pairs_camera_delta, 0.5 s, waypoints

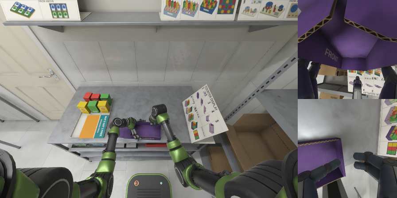R 98 213 871, 43 56 71, 90 -23 -36, 26, tips 0 -23 129, 12 21 130, -12 21 130. L -57 258 896, 69 59 42, 27 -74 61, 126, tips 0 87 138, 12 -83 141, -12 -68 149. Base. Head 0 50. Camera 1748, 0 -64 -77

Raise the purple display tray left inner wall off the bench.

R: position x=-85 y=+22 z=-16 rotation rx=-0.9 ry=-19.0 rz=+16.4 grip=+22 thumb thumb_x=+0 thumb_y=-11 thumb_z=+0 index index_x=+0 index_y=+11 index_z=+0 middle middle_x=+0 middle_y=+11 middle_z=+0 | L: position x=+1 y=+1 z=-1 rotation rx=-0.1 ry=+0.1 rz=+0.1 thumb thumb_x=+0 thumb_y=+4 thumb_z=-2 index index_x=+0 index_y=-2 index_z=-2 middle middle_x=+0 middle_y=-4 middle_z=-2 | base forward=+0 left=+0 turn_left=+0.0
